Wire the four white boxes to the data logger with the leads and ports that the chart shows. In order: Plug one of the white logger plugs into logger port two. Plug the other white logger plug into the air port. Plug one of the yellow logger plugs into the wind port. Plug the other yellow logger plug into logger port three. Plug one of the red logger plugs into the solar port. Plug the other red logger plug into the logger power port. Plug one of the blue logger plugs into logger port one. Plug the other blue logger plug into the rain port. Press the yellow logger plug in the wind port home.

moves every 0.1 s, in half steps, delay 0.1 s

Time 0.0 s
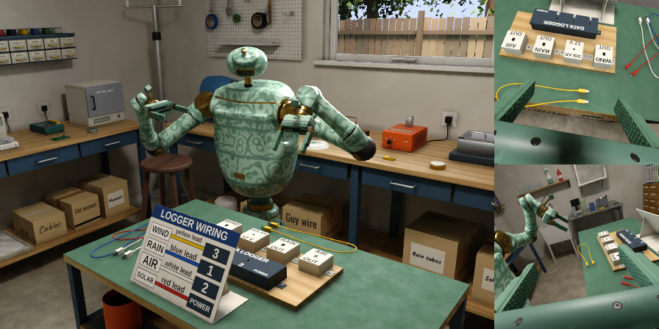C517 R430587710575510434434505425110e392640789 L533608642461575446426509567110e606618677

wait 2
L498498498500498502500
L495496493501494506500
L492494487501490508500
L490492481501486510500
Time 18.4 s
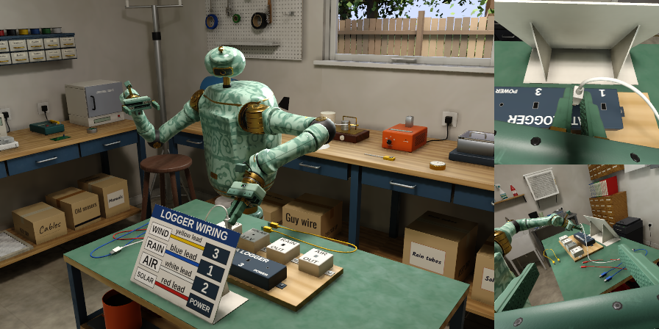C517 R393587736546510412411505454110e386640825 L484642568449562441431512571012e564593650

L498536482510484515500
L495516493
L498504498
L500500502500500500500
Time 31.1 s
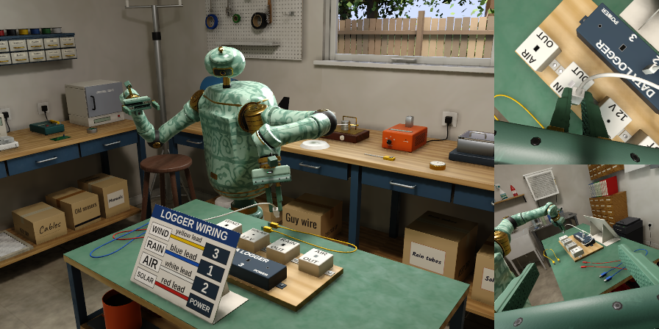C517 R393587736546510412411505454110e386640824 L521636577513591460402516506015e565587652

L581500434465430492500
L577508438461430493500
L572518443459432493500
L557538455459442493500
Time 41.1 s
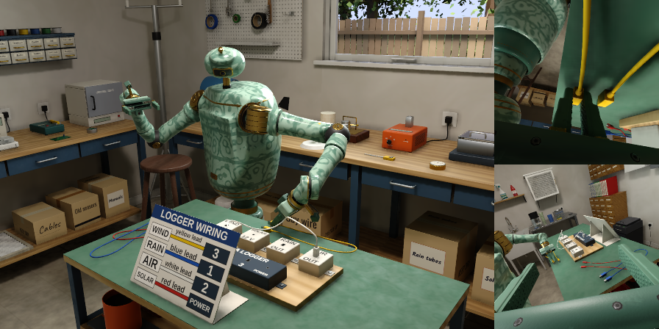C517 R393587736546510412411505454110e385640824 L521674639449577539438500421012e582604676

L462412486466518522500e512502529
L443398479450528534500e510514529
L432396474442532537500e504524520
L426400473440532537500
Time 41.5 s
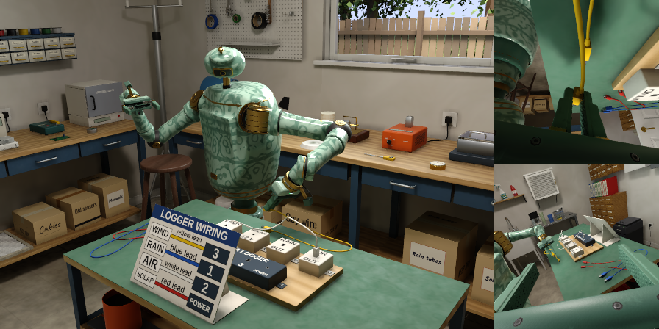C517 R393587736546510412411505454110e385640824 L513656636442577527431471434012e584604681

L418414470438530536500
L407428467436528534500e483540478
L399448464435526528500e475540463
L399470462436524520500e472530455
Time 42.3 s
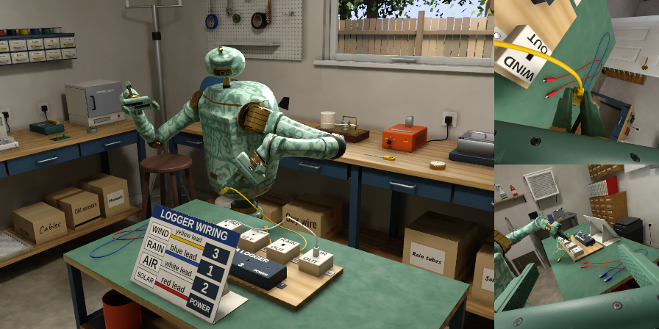C517 R393587736546510412411505454110e386640824 L478635622424564489435427521012e577613670

L505538475431512464500e501472492
L513540476435510462500e503478496
Re500498500 L518538480439508463500e499486494
L516534482446506466500e497494494
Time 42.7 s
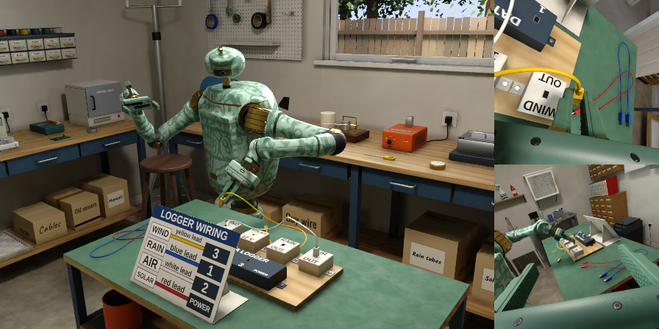C517 R393587736546510412411505454110e386640824 L477643616439569462425465556012e577608668

L510524487459504475500
L507512493474502485500
L504506498489500491500
L502502500
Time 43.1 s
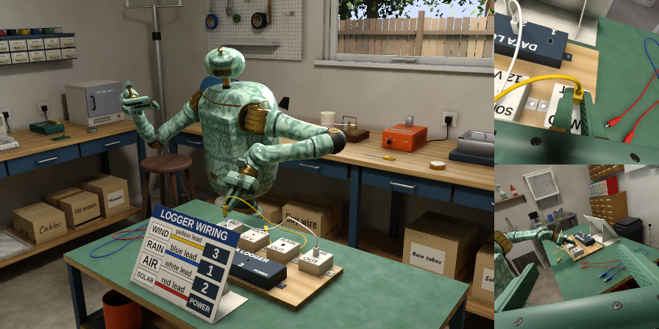C517 R393587736546510412411505454110e385640824 L480649613450564442424498565012e576607666

hold
hold
hold
L500506502
L500514500
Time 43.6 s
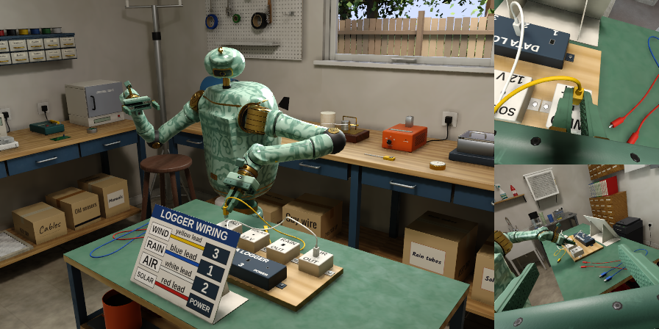C517 R393587736546510412411505454110e385640824 L480649613451565442424500564012e576607666

L500520500
L500524500502502498500
L500524500e496518500
L502522500e497536510
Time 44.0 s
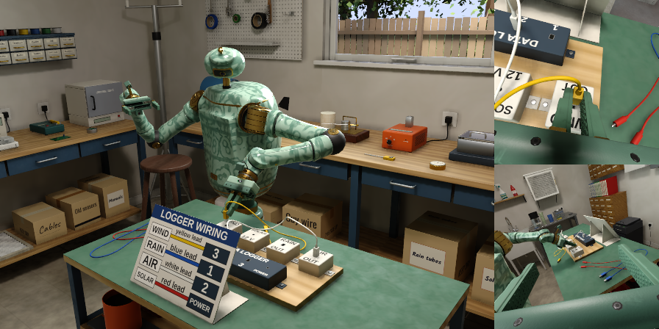C517 R393587736546510412411505454110e385640824 L480653613451565442424500565012e576607665

L504518500500498500500e501558524
L502518502e494580533
L506522497e485602546
L500524500502502500500e472610552
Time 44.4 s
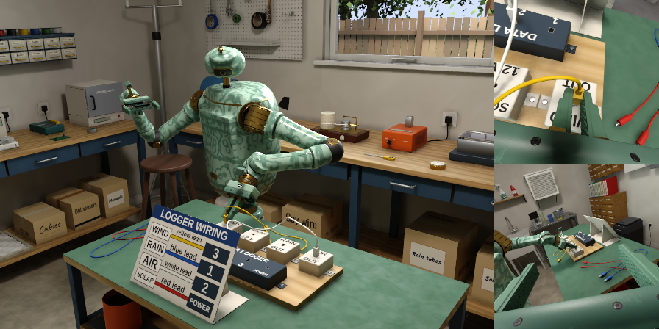C517 R393587736546510412411505454110e386640824 L480657613451565442424500565012e575619670

L496522502e476576533
L496518502504500500500e487530510
hold
hold
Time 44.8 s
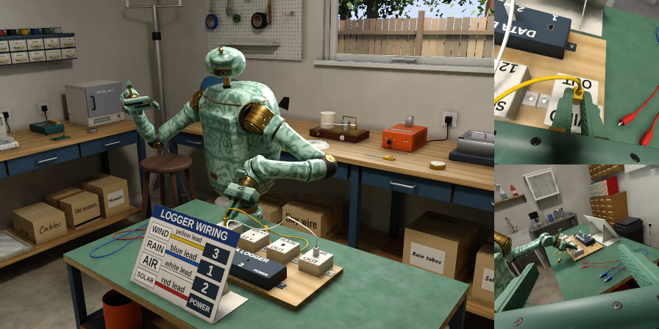C517 R394587736546510412411505454110e385640824 L480659613450564442424500565012e571635677

L498508500
L498504500e505484489
hold
L496504502502500500520
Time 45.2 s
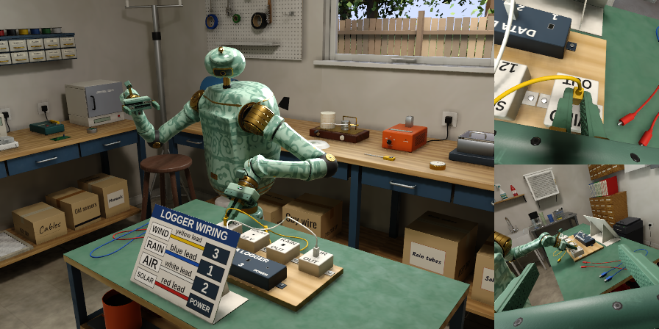C517 R393587736546510412411505454110e385640824 L480659613451565442424500565012e571634676

hold
hold
L502498500
hold
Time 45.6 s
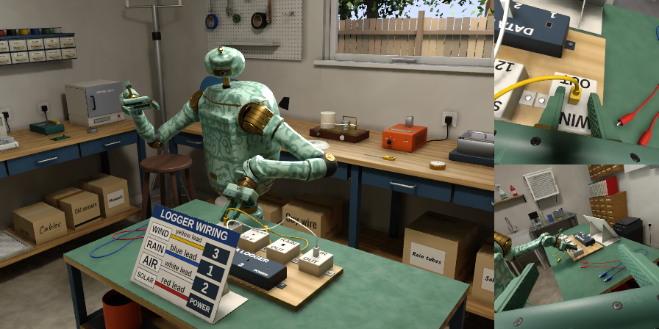C517 R393587736546510412411505454110e386640824 L479660613451565443424500565032e571633676

L507492505
L507486509e512478499
L504472500502502500500e514464484
L496458482e502462466
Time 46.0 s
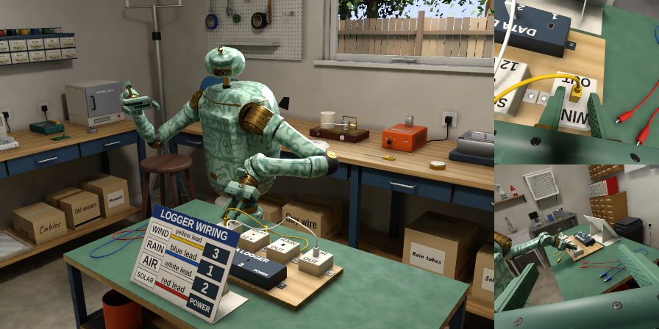C517 R393587736546510412411505454110e385640824 L480658614451566443424499565032e573631676

L474442449502506498500e481450428
L446428424502512496500e465410391
L408420422502522496500e441388376
L383424446502528498500e420390387
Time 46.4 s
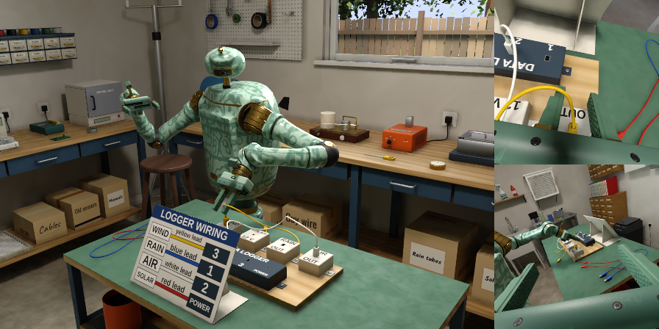C517 R393587736546510412411505454110e385640824 L472644602448567448429500570032e569618661

L393436499500528498500e433426426
L417452550500528498500
L433460566500528498500
L437466564502528500500
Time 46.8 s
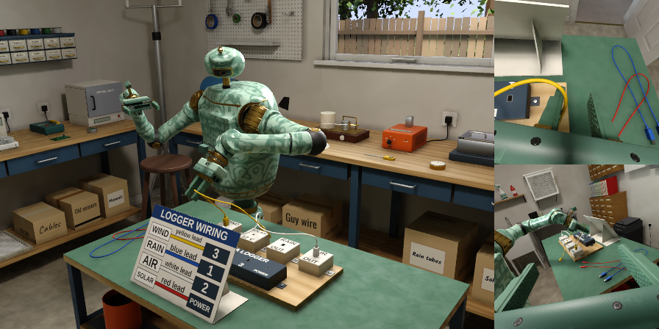C517 R393587736546510412411505454110e385640824 L451632605440569460445500584032e555601644

L436470558502526500500
L436472554502526498500
L437472546500524498500
L442476535500522500500
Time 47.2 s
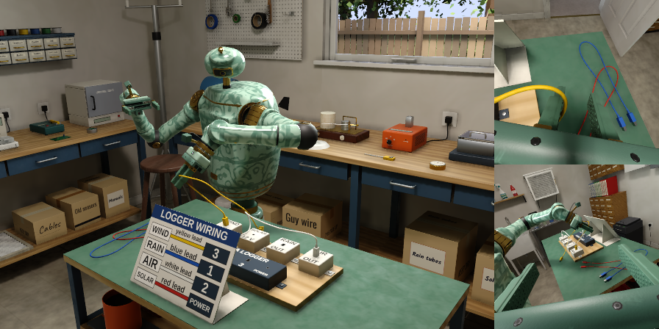C517 R393587736546510412411505454110e385640824 L437626617434570473462500593032e547594639

L456484521502516500500
L473490511500510500500
L489494505500504500500
hold
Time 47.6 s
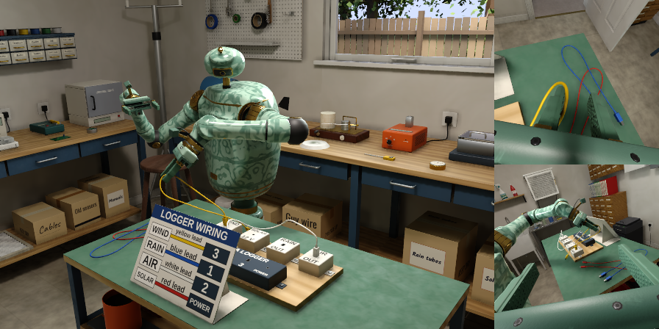C517 R393587736546510412411505454110e385640824 L429623621432571480472500596032e539589635

hold
hold
hold
B499504508
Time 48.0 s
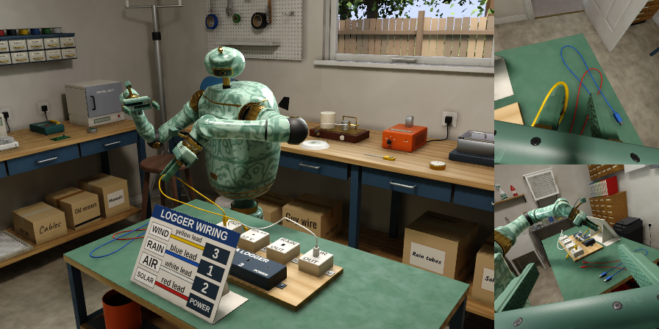C517 R393587736546510412411505454110e385640824 L429623621432571480472499596032e538589635

B498511522
B496519538
L506502495 B494526551
B492532561
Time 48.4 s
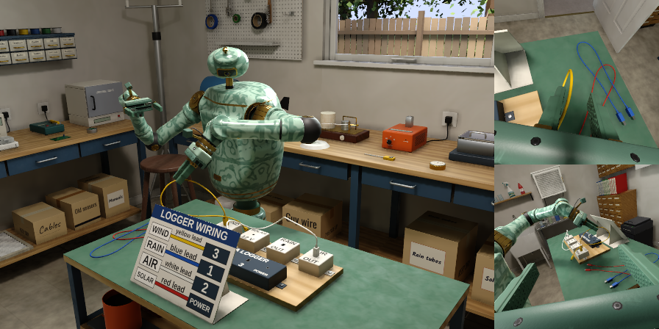C517 R400587724553509416415505447110e385640814 L445623612434571475464500593032e550589635

B491535568
B491536571
B491535570
B492533564
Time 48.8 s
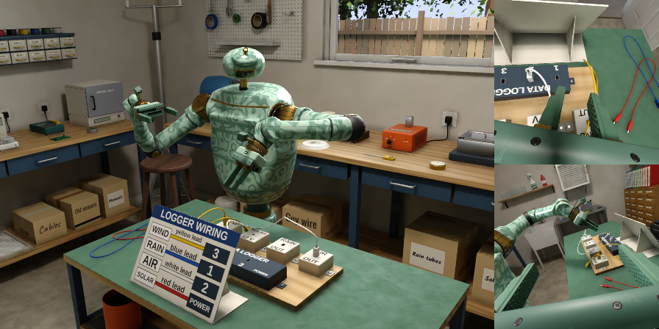C517 R423587695569510428428505431110e390640782 L490623595440571462446499584032e586589639

B493528555
B495522544
B497515530
B499507514
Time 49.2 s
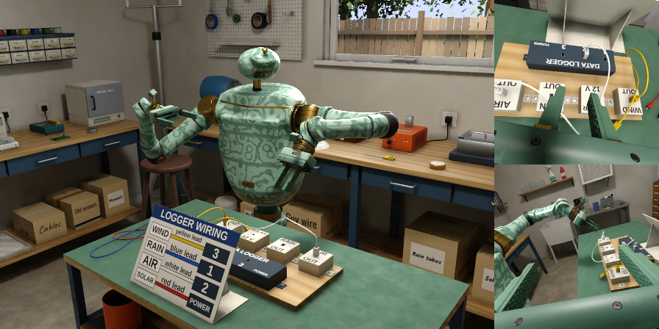C517 R444587678579510440439505421110e398640756 L525623589447571453434499575032e615589648

B501505510
B503510520
B504518535
B505525549
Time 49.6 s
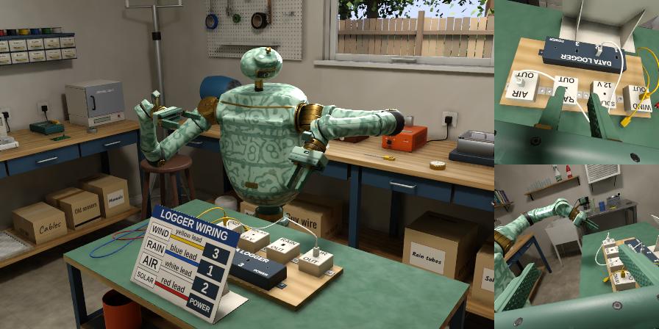C517 R449587672582509444443505418110e401640748 L535622588450571450430500571032e624589650

B506530560
B507534567
B507536570
B507535570
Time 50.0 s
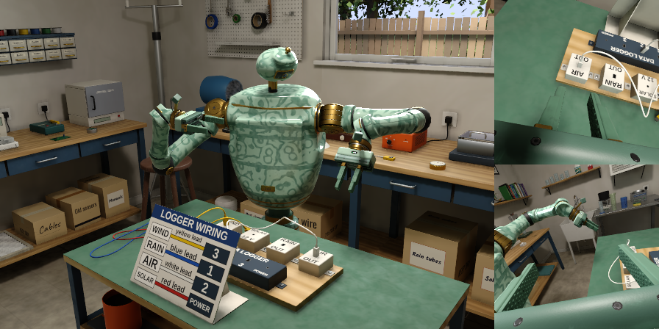C517 R476587650591509460460505409110e412640718 L576623583460571442418500557032e649589661

B507533565
B506529556
B505523545
B503515531
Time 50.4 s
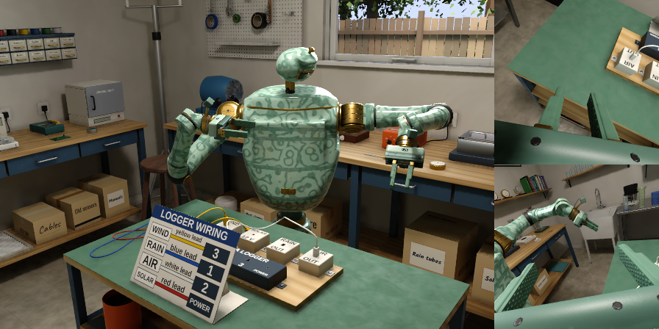C517 R506587635597510478477505403110e431640689 L616623587471571436409499541032e674589678

B502507515
hold
hold
hold
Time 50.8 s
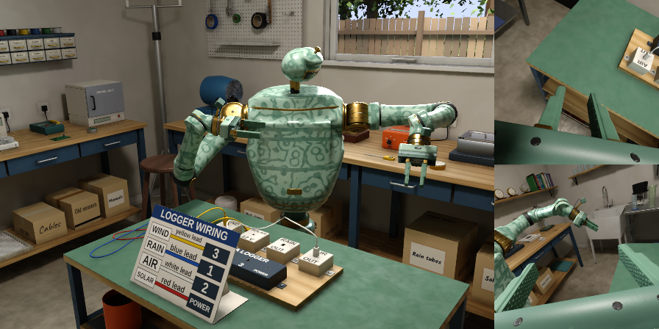C517 R512587632598510481481505402110e438640680 L624623589473571435407499537032e681589684

hold
hold
hold
hold
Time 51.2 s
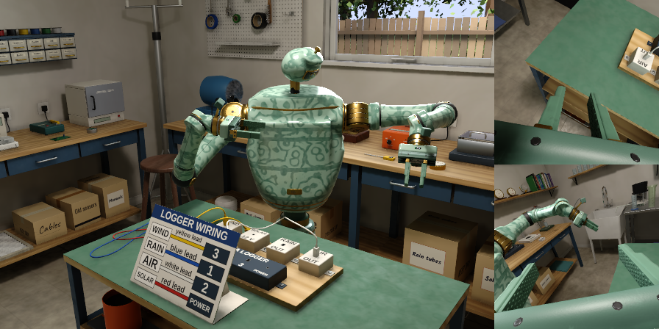C517 R512587632598510481481505402110e438640681 L624623589473571435407499537032e681589683

E489500
E466500
E435501
E404502
